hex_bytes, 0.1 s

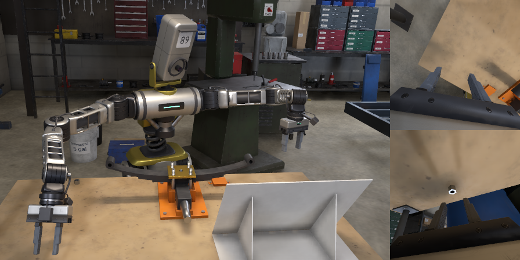R -386 657 844, 1 84 -55, 100 0 2, 40. L 407 539 1374, 0 100 0, -88 0 -48, 64. Base. Camera 720, 1 33 94, 100 -3 0

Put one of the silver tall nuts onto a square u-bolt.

84E7F6885800800800B628008008008008008006B4800800800
